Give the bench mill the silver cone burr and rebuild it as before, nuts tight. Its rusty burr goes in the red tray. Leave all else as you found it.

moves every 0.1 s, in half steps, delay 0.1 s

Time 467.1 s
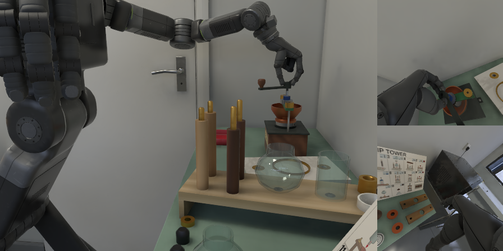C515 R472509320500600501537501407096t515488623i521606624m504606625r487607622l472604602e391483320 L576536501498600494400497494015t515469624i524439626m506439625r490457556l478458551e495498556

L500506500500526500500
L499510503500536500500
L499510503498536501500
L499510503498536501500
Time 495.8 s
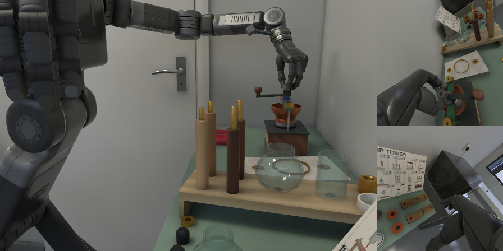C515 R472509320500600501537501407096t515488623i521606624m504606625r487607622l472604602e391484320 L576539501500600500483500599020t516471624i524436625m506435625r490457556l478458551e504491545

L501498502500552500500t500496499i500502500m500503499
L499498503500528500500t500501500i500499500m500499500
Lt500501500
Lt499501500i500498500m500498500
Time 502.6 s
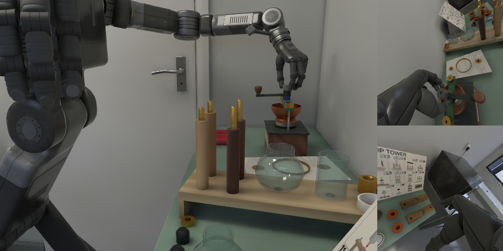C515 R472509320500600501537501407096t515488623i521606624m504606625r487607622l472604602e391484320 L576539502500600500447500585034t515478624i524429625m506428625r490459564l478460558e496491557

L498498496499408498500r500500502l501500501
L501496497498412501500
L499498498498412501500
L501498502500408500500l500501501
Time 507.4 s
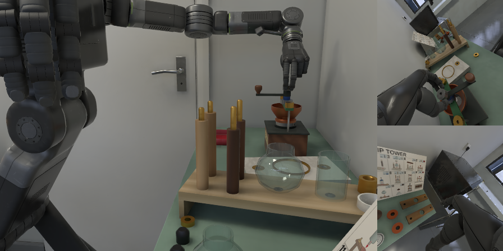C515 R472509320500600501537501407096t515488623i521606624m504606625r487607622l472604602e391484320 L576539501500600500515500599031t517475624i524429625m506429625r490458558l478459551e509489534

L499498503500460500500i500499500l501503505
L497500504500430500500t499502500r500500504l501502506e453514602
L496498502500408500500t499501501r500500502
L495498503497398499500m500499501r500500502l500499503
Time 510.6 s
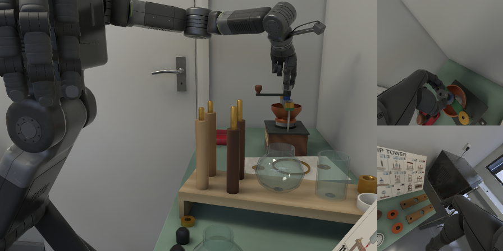C515 R472509320500600501537501407096t515488623i521606624m504606625r487607622l472604602e391484320 L576539500500600500439500421019t516470624i524436625m505436625r490460560l479460555e507490539

L499498503499600498500t501476491i498512496m500512495r500499497l500499498
L499496503497578499500t500479493i498511497m501510496l500499498
L499496503498544501500t500481494i498510497m501509497r500499498l500499498
Lt499483495i498509497m501508497l500499498
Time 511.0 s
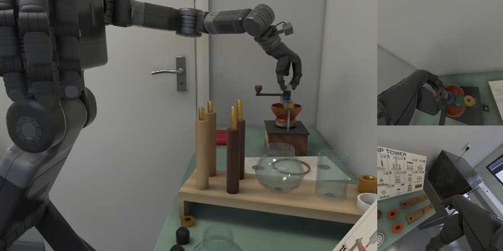C515 R472509320500600501537501407096t515488623i521606624m504606625r487607622l472604602e391484320 L576539501500600500407500463020t516470624i524436626m506436625r490459558l478459552e500489552

L500498500500502500500t498485495i499508497m500507497r500499499
Lt498486496
Lt498487496i499507498m500506497r499499499
L499496503500520500500t498485495m500507497r499499499
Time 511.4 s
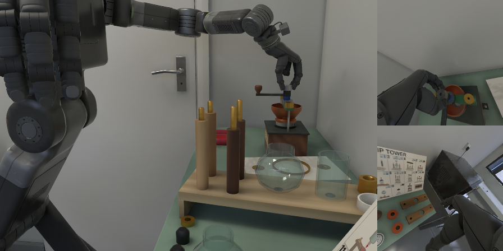C515 R472509320500600501537501407096t515488623i521606624m504606625r487607622l472604602e391484320 L576539501500600500407500463020t516470624i524436625m506435625r490458557l478458551e500489552

L499498503500550500500t498484495i498508498m500508497
L499496503497572499500t499483495i498509498m500509497
L499496503497580499500t498482494i498510497
L499496503499560498500e482492526
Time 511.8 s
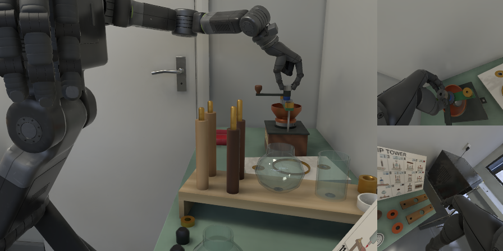C515 R472509320500600501537501407096t515488623i521606624m504606625r487607622l472604602e391484320 L576539501500600500400500501020t517470624i523435625m506435625r490458556l478458551e496489558

Lt497483495
L500496500500508500500i499509497m500508497
Lt495484495
hold
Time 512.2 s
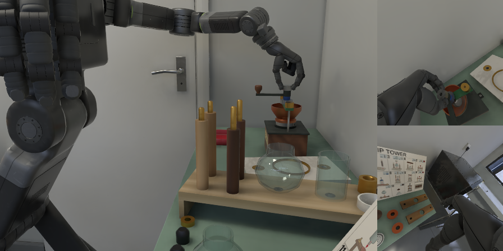C515 R472509320500600501537501407096t515488623i521606624m504606625r487607622l472604602e391484320 L576539501500600500401500515020t518471624i523436625m506436625r490458556l478458551e495488560

Lt496490497i499505499m500505498
Lt499497500i500501500m500501500
L498496501t500501500i500499500m500499500
Lt500501500i500499500m500498500
Lt500502500i500498500m500498500
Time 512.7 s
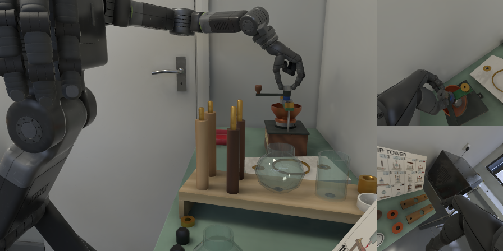C515 R472509320500600501537501407096t515488623i521606624m504606625r487607622l472604602e391484320 L576539501500600500401501515024t518473625i524434625m505434626r490458556l478458551e495488560

Lt500502500i500497500m500498500
L499498503t499506500i500493500m500494500r500501502l500501501
Lt498506500i500494500r501503503l501503503
Li500496500m501496500r500502506l500501504
L501498502t498502500r500501504l500501503
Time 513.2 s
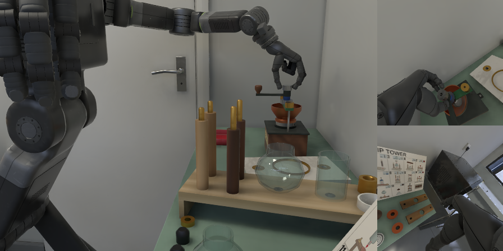C515 R472509320500600501537501407096t515488623i521606624m504606625r487607622l472604602e391484320 L576539501500600500401500515035t517478625i524428625m505428626r490460558l478460553e494488560

L500496500r500500503l500499504
L500494500r500500502l501501504
L498486501t500505500i500495500m500494500r500500502l501501504
L499474503t500511500i500489500m500489500r500500502
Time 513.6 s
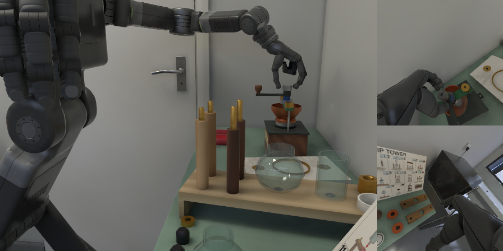C515 R472509320500600501537501407096t515488623i521606624m504606625r487607622l472604602e391484320 L576538501500600500401500515037t515479625i524427625m506428626r490460563l478460558e495488560

L497456504500502500500t500516500i500484500m500484500r500500502
L495438503500504500500t500515500i500485500m500486500r500500502
L483434501500516500500
L470438503500528500500
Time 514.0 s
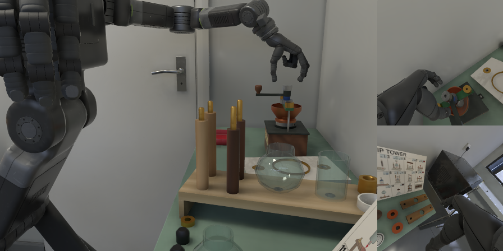C515 R472509320500600501537501407096t515488623i521606624m504606625r487607622l472604602e391484320 L575530501500600500401501517070t515495625i524410626m506411626r490460565l479461559e494484561

L458452505500538500500i500499500
L453460504500540500500
L460472504500536500500
L470480503500526500500
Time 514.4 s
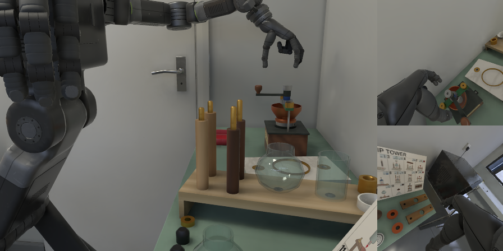C515 R472509320500600501537501407096t515488623i521606624m504606625r487607622l472604602e391484320 L568521501501600500408501539075t515498625i524408626m506409626r490460565l479461559e489482567

L484488503498514501500
hold
hold
hold
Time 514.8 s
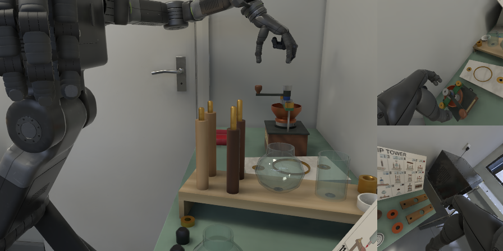C515 R472509320500600501537501407096t515488623i521606624m504606625r487607622l472604602e391484320 L565519502501600499412501548075t515498625i524408626m506409626r490460565l479461559e488482568

L500500500
hold
hold
L501500502500502500500
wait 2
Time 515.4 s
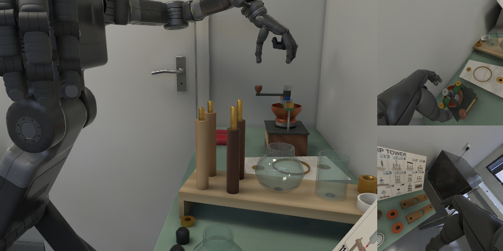C515 R472509320500600501537501407096t515488623i521606624m504606625r487607622l472604602e391484320 L565519501500600499412501548075t515498625i524408626m506409626r490460565l479461559e488482568

hold
L500492500500492500500t500498500i500503500m500504500
L503488501500484500500t500492500i500509500m500509500e506486495
L511494499500472500500t500490500i500511500m500512500
L520508500501464502500t500490500i500511500m500512500
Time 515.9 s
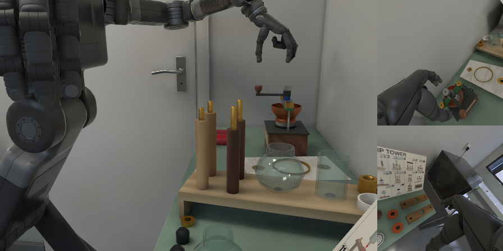C515 R472509320500600500537501407096t515488623i521606624m504606625r487607622l472604602e391484320 L565518501500600499410501543065t515494625i524414626m506414626r490460565l479461559e488480568

L526524499501458502500t500491500i500511500m500507500
L530530499500456500500t500491500i500505500m500506500
L533536500502456499500t500493500i500505500
L533538500502458499500t500495499i500504499m500506499
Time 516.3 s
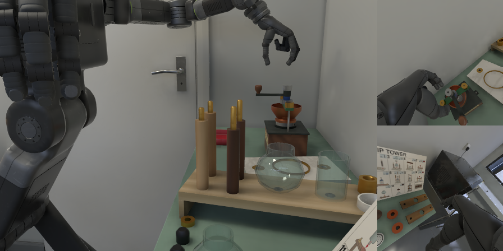C515 R472509320500600501537501407096t515488623i521606624m504606625r487607622l472604602e391484320 L570522501500600499401500517043t515483625i524425626m506425626r490460565l479461559e493482563

L530538499500458500500t500500499i500502500m500501500
L524538500500460500500t500499500
L513540500500468500500m500499500
L505540502502478499500
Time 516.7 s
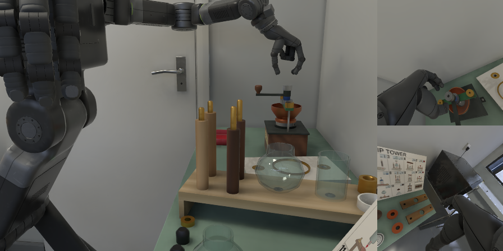C515 R472509320500600501537501407096t515488623i521606624m504606625r487607622l472604602e391484320 L576529501500600500401500490039t515480624i524427626m506427626r490460565l479461559e497485557

L501538502500488500500
L499534503e501508497
L498528501
L498522501
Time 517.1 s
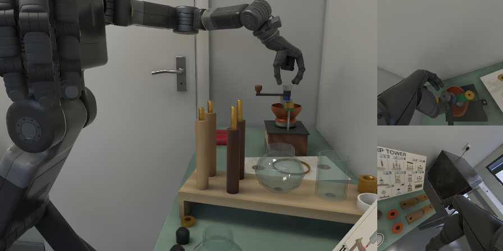C515 R472509320500600501537501407096t515488623i521606624m504606625r487607622l472604602e391484320 L576537501500600500402500482038t515479625i524427626m506427625r490460565l479461559e498487556

hold
hold
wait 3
L501500502500498500500t500494500i500506500m500505500
L501500502500496500500
